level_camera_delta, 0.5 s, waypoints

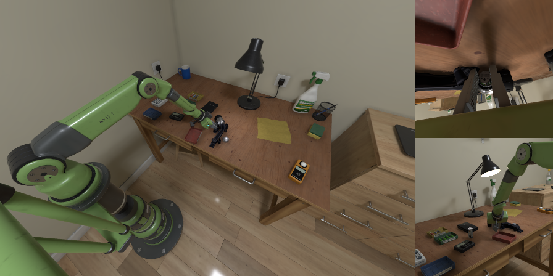R 49 623 608, 59 77 23, -37 0 93, 24. Camera 631, 0 77 64, 100 0 0

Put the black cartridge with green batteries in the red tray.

R496502498500500499476
